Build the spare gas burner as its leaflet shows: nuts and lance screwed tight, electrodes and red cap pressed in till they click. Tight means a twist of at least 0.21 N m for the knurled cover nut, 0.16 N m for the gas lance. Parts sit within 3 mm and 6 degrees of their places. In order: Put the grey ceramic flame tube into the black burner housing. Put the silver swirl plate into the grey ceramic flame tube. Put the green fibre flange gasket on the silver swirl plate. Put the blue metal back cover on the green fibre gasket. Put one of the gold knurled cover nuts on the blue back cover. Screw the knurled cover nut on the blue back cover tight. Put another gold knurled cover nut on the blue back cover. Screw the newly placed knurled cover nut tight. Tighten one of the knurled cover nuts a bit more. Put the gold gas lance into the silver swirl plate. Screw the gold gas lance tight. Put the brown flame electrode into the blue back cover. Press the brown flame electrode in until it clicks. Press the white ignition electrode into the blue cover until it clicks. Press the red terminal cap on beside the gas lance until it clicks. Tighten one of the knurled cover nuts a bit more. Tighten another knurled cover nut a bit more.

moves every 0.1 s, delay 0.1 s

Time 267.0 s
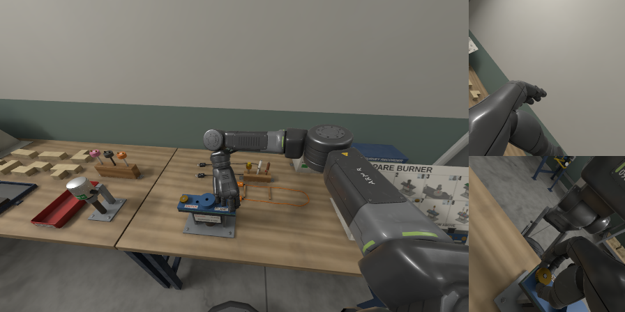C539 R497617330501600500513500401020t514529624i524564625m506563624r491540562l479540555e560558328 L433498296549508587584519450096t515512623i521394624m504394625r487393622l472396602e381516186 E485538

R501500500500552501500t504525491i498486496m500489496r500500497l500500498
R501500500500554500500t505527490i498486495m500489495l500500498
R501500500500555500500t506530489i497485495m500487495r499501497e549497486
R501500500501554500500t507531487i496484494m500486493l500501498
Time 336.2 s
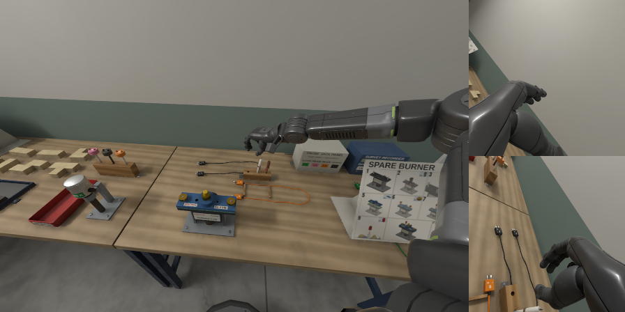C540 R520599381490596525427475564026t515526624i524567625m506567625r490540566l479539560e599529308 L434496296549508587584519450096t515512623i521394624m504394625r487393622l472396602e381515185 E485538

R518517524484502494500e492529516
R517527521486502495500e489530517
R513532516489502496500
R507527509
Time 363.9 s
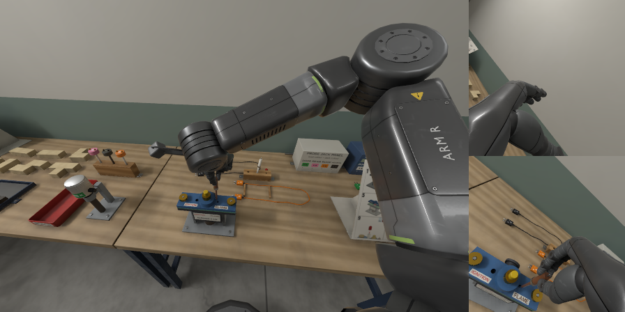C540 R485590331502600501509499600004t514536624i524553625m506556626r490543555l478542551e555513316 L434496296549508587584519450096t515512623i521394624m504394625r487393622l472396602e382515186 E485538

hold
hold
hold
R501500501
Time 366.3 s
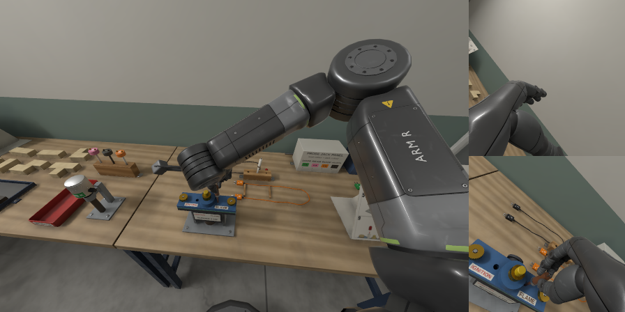C539 R485599331504600502509497600004t514536624i524553625m506556625r490543555l478542551e551518319 L434496296549508587584519450096t515512623i521394624m504394625r487393622l472396602e382515186 E485538

R501504500t502521492i497490496m500487494
R501510500t503525490i497488495m499485492
R501515500t503526489
R501516501e495506503
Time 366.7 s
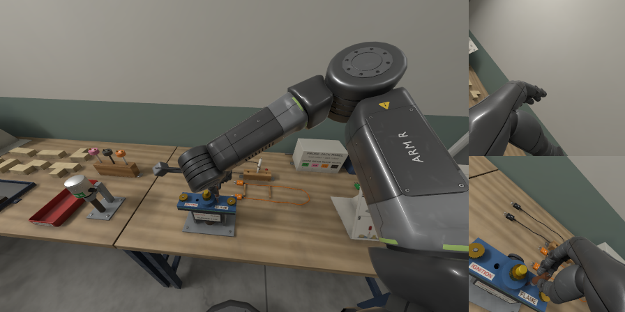C539 R485601331504600502509497600004t515536624i524553625m507556626r490543555l478542551e550519320 L434496296549508587584519450096t515512623i521394624m504394625r487393622l472396602e382515186 E485538

R501515501m501483490
R501512500t500522490m502481489
R501510501
R501508502m500483491
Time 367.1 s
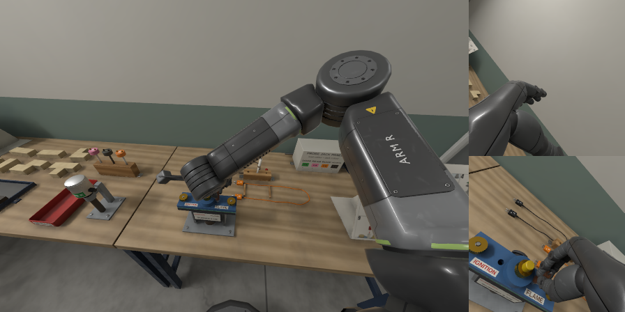C539 R485607331505600502509497600000t517540623i524549624m505557626r490543555l478542551e548522321 L434496296549508587584519450096t515512623i521394624m504394625r487393622l472396602e382515186 E485538

R500507502
R500509502
R500510503t501524489m499484492
R500511503
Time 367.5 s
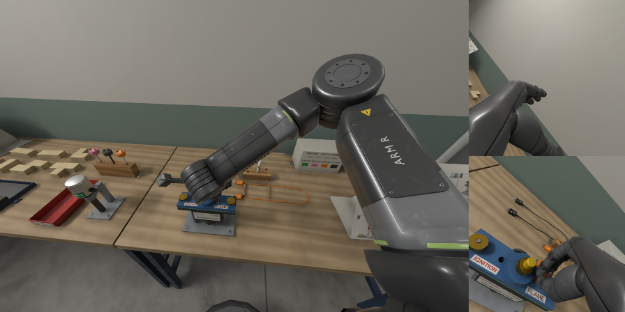C539 R485609331505600504509496599000t517539623i525549624m507557626r490543555l478542551e547523322 L433496296549508587584520450096t515512623i521394624m504394625r487393622l472396602e381515187 E485538

R500512503
hold
hold
R500508503
R500505503
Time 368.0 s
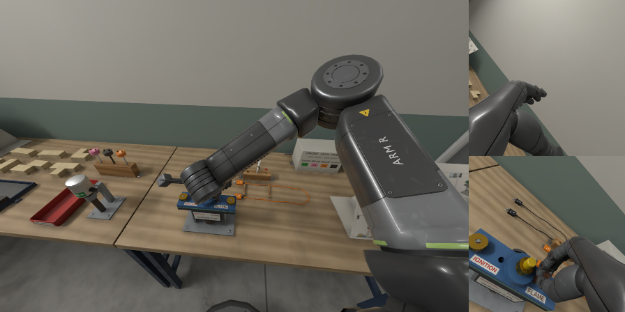C539 R485609332505600504510496599000t518539623i525549624m507558625r490543555l478542551e547523323 L433496296549508587584519450096t515512623i521394624m504394625r487393622l472396602e381515187 E485538

R500502503
R500499503
R500497503
R500494504
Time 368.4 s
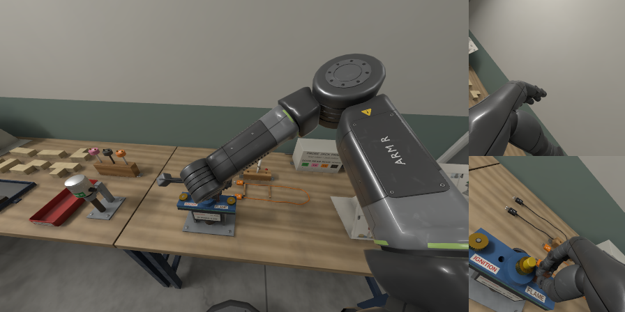C539 R485608331506600502509497600000t518539623i525549624m507558626r490543555l478542551e547523322 L433496296549508587584519450096t515512623i521394624m504394625r487393622l472396602e382515186 E485538

R499494504
hold
hold
hold
R500496503500499502500t500518493i497493497m498486494
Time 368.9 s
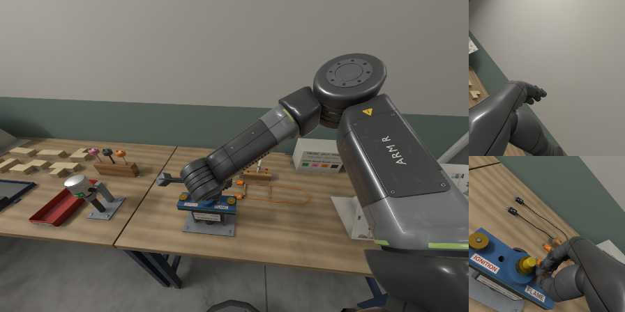C539 R485608330506600502509498600000t518540623i525549624m507558626r490543555l478542551e548523321 L434496296549508587584519450096t515512623i521394624m504394625r487393622l472396602e382515186 E485538

R500498503t500506498i499498499m499495498
Rt500499500i500501500m500501500
Rt500499500i500502500m501502500
Rt500499499i500503500m501503500
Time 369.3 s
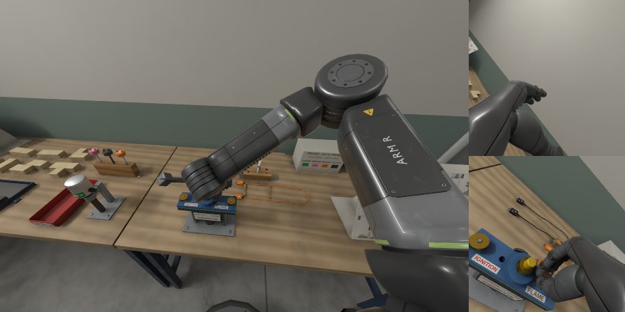C539 R485608330505600502509498600001t518538624i525550624m506559626r490543555l478542551e548523322 L434496296549508587584519450096t515512623i521394624m504394625r487393622l472396602e382515186 E485538

Rt500498499i500504500m501503500
Rt500494500i502509501m501505500r500499501l500499501
Rt499494501i501513501m500503499r500499502l501497503
Rt498494501i499511501m499501499r500498506l500499504
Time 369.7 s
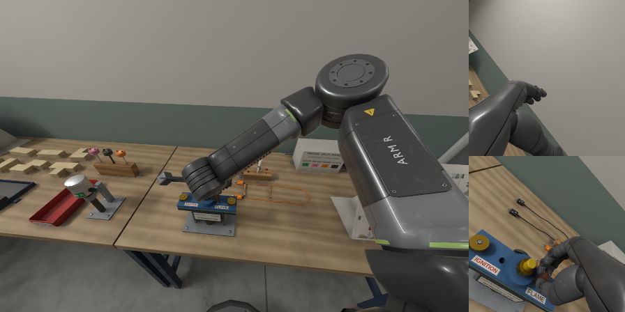C540 R485608331504600502509498600011t518534623i526556624m507563626r490543556l478541551e549523321 L434496296549508587584519450096t515512623i521394624m504394625r487393622l472396602e382515186 E485538

R501496500t498498501i498505501m499499499r500499504l501498504
R500489500r500498507l500499505e501491496
R501477501501499500500t499496500i499504500m500504500r500499505e506484493
R503463504502499501500m500504500r500499505l500500503e514479490
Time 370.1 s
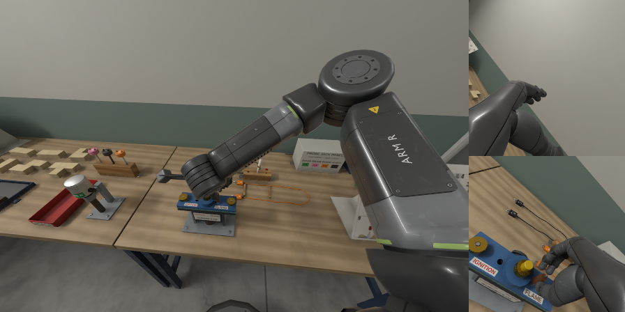C540 R485605331504600502509498600018t516530624i524563625m506563625r490540563l478539557e549522321 L434496296549508587584519450096t515512623i521394624m504394625r487393622l472396602e382515185 E485538

R511460512504499502500r500500502l501500502e525481489
R522470525508498504500e535489491
R530486535511497506500
R532501539512496506500
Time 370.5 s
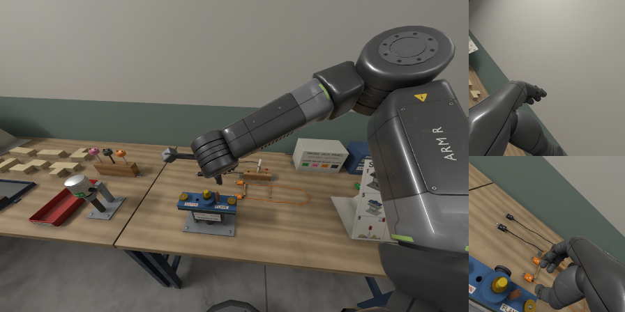C539 R491591338500599511506489599026t515526624i524568625m506567625r490540566l479539559e559514317 L434496296549508587584519450096t515512623i521394624m504394625r487393622l472396602e382515186 E485538

R532512541512496505500
R531516541510497504500
R531517540506497503500e540530500
R531516541503497502500e538532498
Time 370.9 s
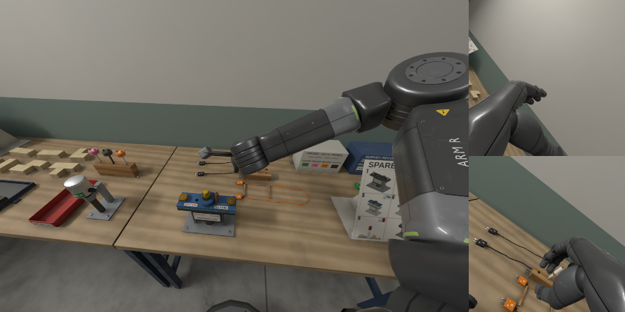C540 R504597357492596526502474597026t515526624i524568625m506567625r490540566l479539559e581525317 L433496296549508587584519450096t515512623i521394624m504394625r487393622l472396602e381515185 E485538

R531516542499497500500e536532496
R531516543495497498500
R530516543492497497500e519519496
R529515543490497496500e509517500
